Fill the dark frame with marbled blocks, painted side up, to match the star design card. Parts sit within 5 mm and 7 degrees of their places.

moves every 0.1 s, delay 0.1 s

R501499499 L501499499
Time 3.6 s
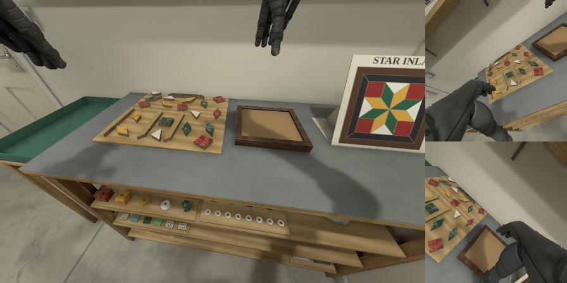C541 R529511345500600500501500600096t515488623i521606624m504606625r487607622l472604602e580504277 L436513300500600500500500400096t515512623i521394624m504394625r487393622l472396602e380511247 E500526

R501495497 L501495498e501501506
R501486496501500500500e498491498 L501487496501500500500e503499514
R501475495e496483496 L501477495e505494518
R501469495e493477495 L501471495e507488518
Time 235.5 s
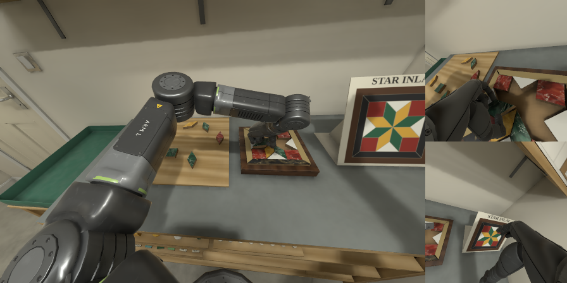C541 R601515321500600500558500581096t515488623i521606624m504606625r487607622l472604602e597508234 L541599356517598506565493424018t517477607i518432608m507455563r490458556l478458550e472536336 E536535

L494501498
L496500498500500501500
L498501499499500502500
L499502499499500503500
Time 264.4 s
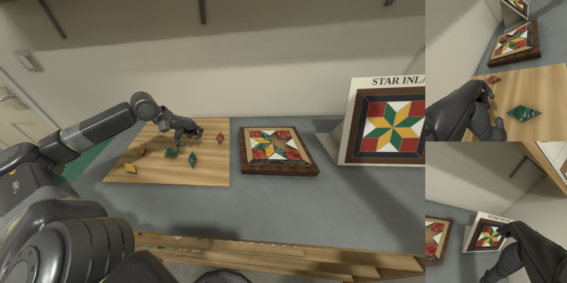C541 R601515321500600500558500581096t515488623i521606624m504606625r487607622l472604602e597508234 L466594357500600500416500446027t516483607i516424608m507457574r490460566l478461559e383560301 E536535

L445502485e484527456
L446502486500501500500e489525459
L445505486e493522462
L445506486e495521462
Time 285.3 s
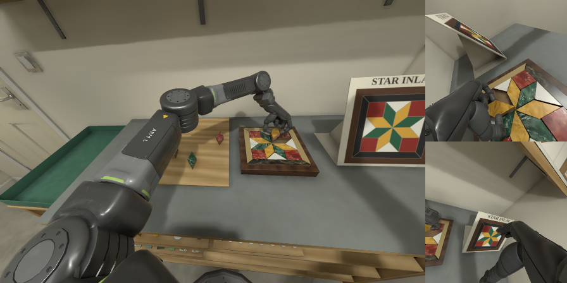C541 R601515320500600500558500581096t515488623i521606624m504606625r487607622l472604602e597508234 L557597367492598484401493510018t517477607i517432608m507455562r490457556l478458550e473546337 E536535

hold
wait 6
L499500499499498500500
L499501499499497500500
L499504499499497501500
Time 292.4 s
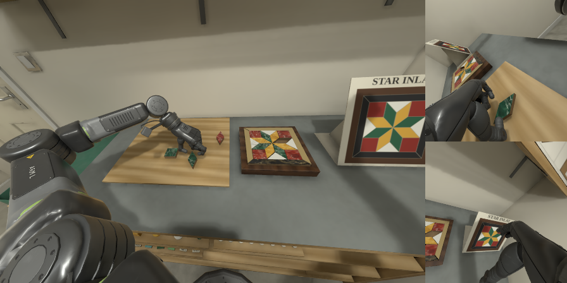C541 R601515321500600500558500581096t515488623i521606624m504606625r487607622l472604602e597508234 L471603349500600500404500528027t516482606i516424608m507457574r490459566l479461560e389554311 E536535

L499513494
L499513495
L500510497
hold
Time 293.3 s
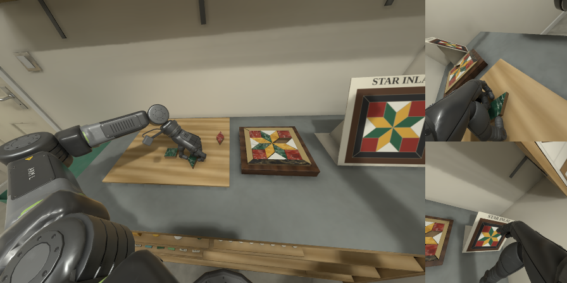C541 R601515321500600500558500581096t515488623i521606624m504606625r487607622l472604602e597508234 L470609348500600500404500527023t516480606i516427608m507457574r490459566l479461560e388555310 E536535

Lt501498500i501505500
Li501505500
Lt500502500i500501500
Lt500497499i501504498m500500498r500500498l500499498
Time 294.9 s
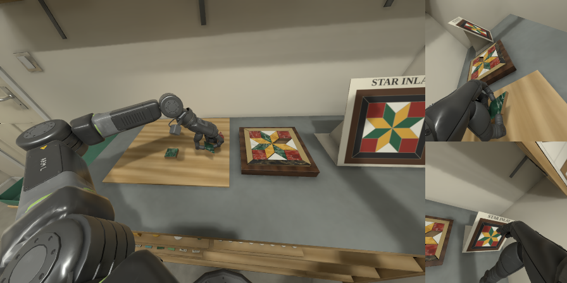C541 R602516321500600500558500581096t515488623i521606624m504606625r487607622l472604602e598509234 L490598353499600501401499488018t517477607i517432608m507457564r490458557l478459552e395553318 E536535

L546494507501481500500
L547493508502480501500
L548493508502480501500
L547494507502480501500
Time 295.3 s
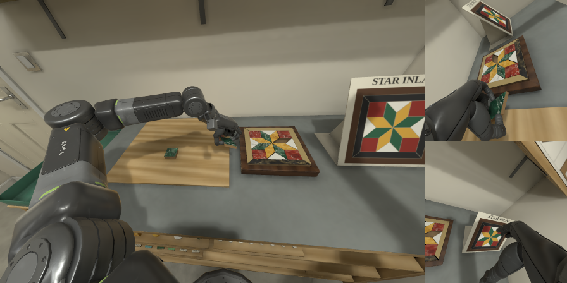C541 R601515321500600500558500581096t515488623i521606624m504606625r487607622l472604602e597508234 L509595356498600502408499461018t517477607i517432608m507456563r490458557l478458551e409545327 E536535

L546495506502480501500
L545497505502480502500
L543498505502480502500e554486513
L540498504501480502500e554485508
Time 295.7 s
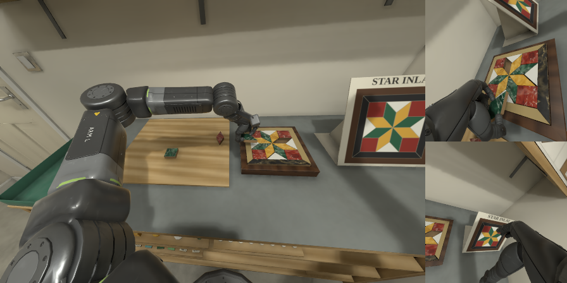C541 R601515321500600500558500581096t515488623i521606624m504606625r487607622l472604602e597508234 L527594359495600502422498438018t517477607i517432608m507456563r490458557l478458551e429539336 E536535

L536498503501480502500
L535497503502481503500
L532501502501481503500
L530501502501481503500
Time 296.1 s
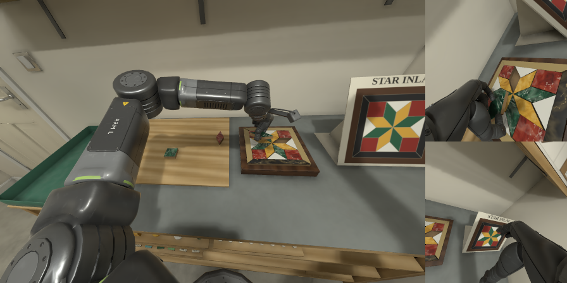C541 R601515321500600500558500581096t515488623i521606624m504606625r487607622l472604602e597508234 L542593361490600502442496419018t517477607i517432608m507456563r490458557l478458551e450534338 E536535

L528501501501481503500
L526501500501481503500
L524503499501481503500
L522504499500482502500
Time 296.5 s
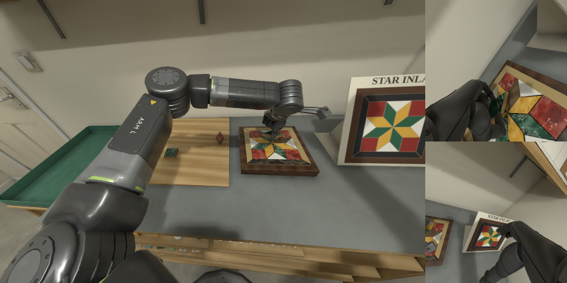C541 R601515321500600500558500581096t515488623i521606624m504606625r487607622l472604602e596508234 L553595362486599499466494406018t517477607i517432608m507456563r490458557l478458551e469533336 E536535

L518504499500485502500e538504488
L515503499500488501500t499489496m500499500r500499499
L511503498500491501500
L507502499501495500500
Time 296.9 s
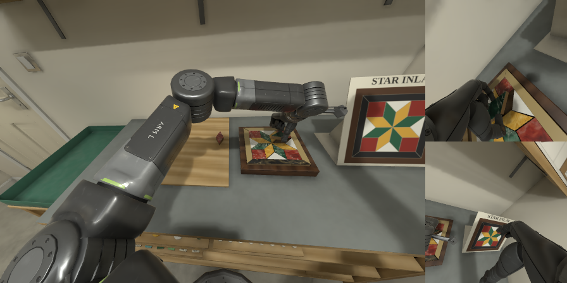C541 R601515321500600500558500581096t515488623i521606624m504606625r487607622l472604602e596508234 L560597362484599495486493401018t517477607i517432608m507455563r490457556l478458551e484535331 E536535

hold
hold
L499499500500500500500
hold
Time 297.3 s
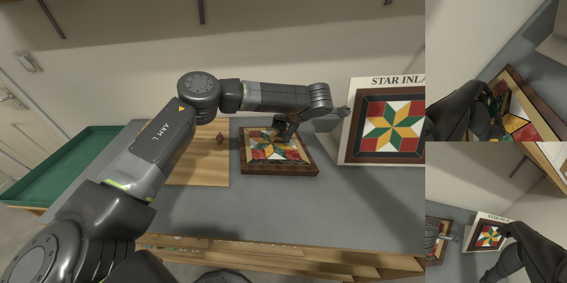C541 R601515321500600500558500581096t515488623i521606624m504606625r487607622l472604602e596508234 L561597362484599496489494401018t516476607i517432608m507455563r490457556l478458551e487536330 E536535

L499499499
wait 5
L498498500
hold
hold
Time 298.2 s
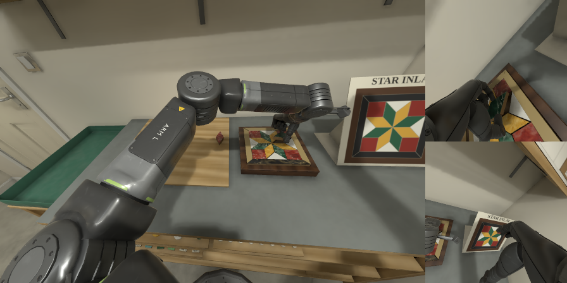C541 R601515321500600500558500581096t515488623i521606624m504606625r487607622l472604602e596508234 L561597362484599495489494401018t516476607i517432608m507455563r490457556l478458551e487536330 E536535

hold
L499504500
L499507501500499500500
L500508501
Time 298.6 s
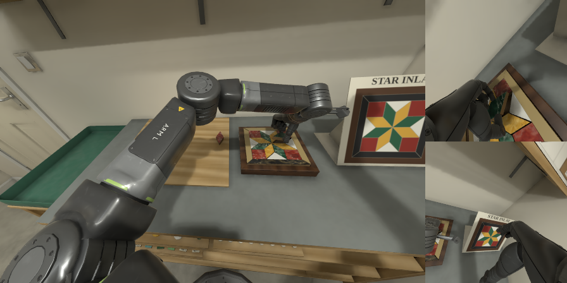C541 R601515321500600500558500581096t515488623i521606624m504606625r487607622l472604602e597508234 L561598362484599495489494401018t516476607i517432608m507455563r490457556l478458551e487536330 E536535

L502506501
L504504501
L504501500500500499500
L502500499500500498500
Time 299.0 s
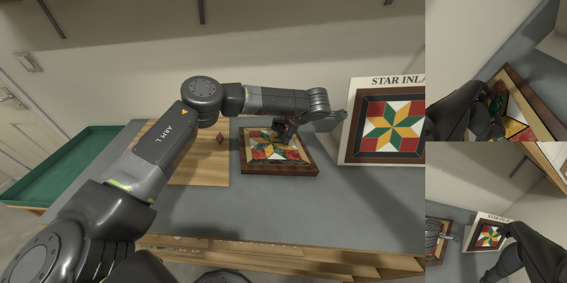C541 R601515321500600500558500581096t515488623i521606624m504606625r487607622l472604602e596508234 L562601363484599495490493401018t516476607i517432608m507455563r490457556l478458551e489538330 E536535

L500501499501500497500
L498501499501500497500
L498501499501500496500
L498501500501500495500
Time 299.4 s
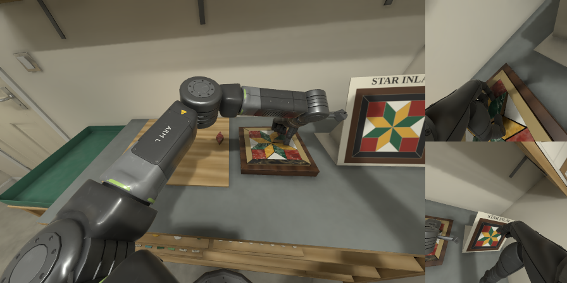C541 R601515321500600500558500581096t515488623i521606624m504606625r487607622l472604602e596508234 L563602363488599496490495401018t516476607i517432608m507455563r490457556l478458551e488539330 E536535

L498501499502500494500
L497501499502500494500
L497501499502500494500
L498501499501500495500
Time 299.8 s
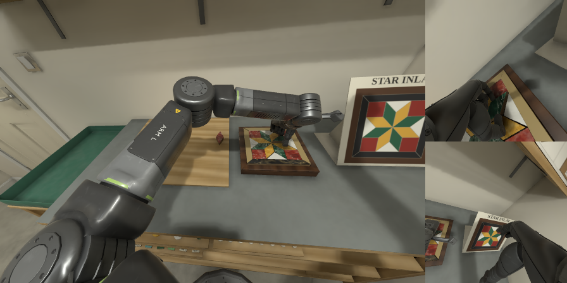C541 R601515321500600500558500581096t515488623i521606624m504606625r487607622l472604602e597508234 L562603363496600498490498401018t516476607i517432608m507455563r490457556l478458551e484539332 E536535

L498500499501500496500t501492497i502509497
L499500499501500497500t500497499i500503499
Lt500501500i500499500e500499500
Lt500502500
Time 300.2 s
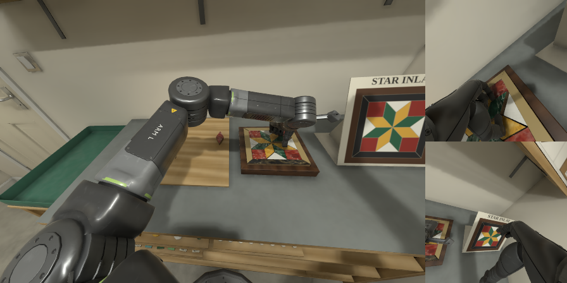C541 R601515321500600500558500581096t515488623i521606624m504606625r487607622l472604602e597508234 L563603363501600500489500401019t516477607i517431608m507455563r490457556l478458551e481539334 E536535

Lt500503500i500498500
Lt499503500i499497500
hold
L499499499
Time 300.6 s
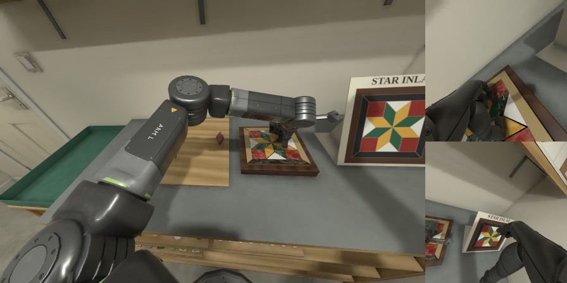C541 R601515321500600500558500581096t515488623i521606624m504606625r487607622l472604602e597508234 L562603363501600500489500401023t516480607i517429607m507455563r490457556l478458551e481538334 E536535

hold
hold
Li500499501
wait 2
L498492499
L495484497t500502500i499495501m500500501r500501501l500500501
L486475492t499507504i498490504m500501505r500502504l501502503
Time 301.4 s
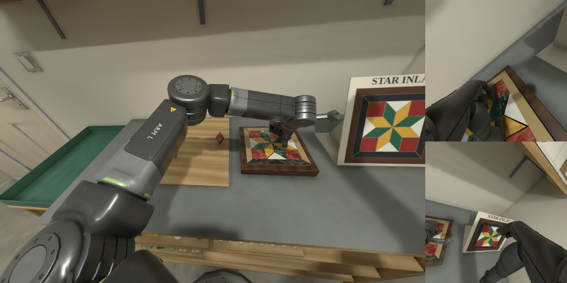C541 R601515321500600500558500581096t515488623i521606624m504606625r487607622l472604602e596508234 L562601362501600500490500401025t515481607i517427608m507455563r490457556l478458551e481538334 E536535

L476471485500500501500t499511511i498487512m500502507r500501503l500501503
L467466479t500509511m500502508r500501506l500502505e471475502
L462464475t499505507i500496506m500500506l500501503
L462460475l500500503
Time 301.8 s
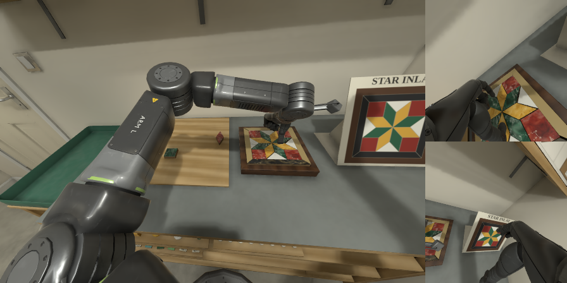C541 R601515320500600500558500581096t515488623i521606624m504606625r487607622l472604602e597508234 L552590356501600501490501401042t515492618i514413620m507457571r490459562l478460556e472531334 E536535

L465459476t500501501m500500502r500500502l501500502
L469461478t501501500r500500502
L473468481l500500501e477482494
L479479485r500501502l500500501
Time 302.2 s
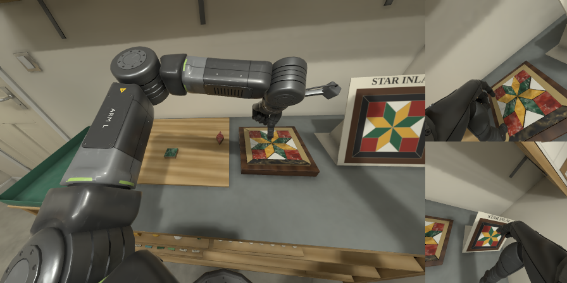C541 R601515321500600500558500581096t515488623i521606624m504606625r487607622l472604602e597508234 L538574347501600501490501401043t515493619i515413620m507457574r490459565l479461558e458522334 E536535

L485490489
L491497494
L497498498500500501500
hold
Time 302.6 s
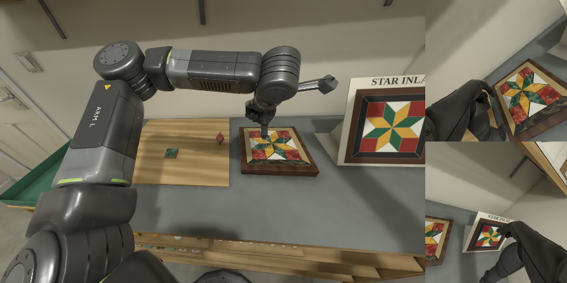C541 R601516321500600500558500581096t515488623i521606624m504606625r487607622l472604602e597508234 L533571344501600500490500401043t515493619i515413620m507457574r490460566l479461559e452519333 E536535

hold
hold
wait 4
L500499498
hold
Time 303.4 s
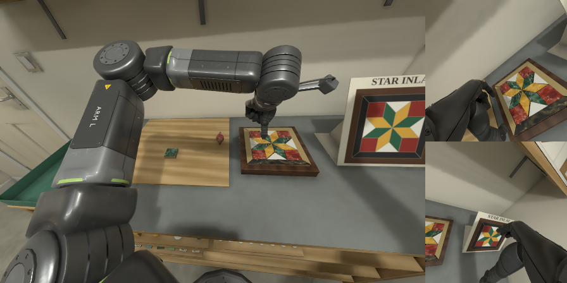C541 R601516321500600500558500581096t515488623i521606624m504606625r487607622l472604602e597508234 L533571344500600500490500401043t515493619i515413620m507457574r490460566l479461559e452519333 E536535

hold
hold
hold
hold
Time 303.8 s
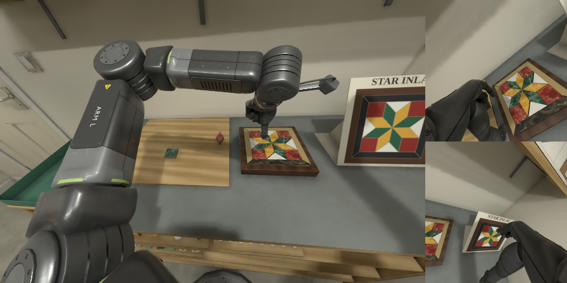C541 R601516321500600500558500581096t515488623i521606624m504606625r487607622l472604602e597508234 L533571344500600500490500401043t515493619i515413620m507457574r490460566l479461559e453519333 E536535

hold
hold
hold
hold
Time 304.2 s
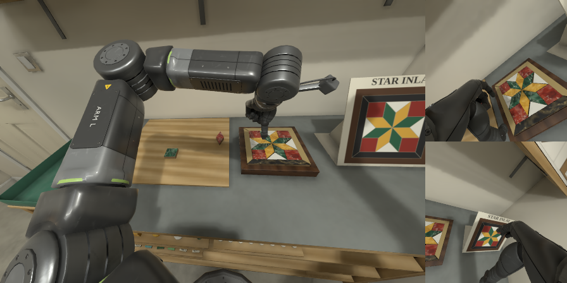C541 R601516321500600500558500581096t515488623i521606624m504606625r487607622l472604602e597508234 L533571344500600500490500401043t515493619i515413620m507457574r490460566l479461559e453519333 E536535

done
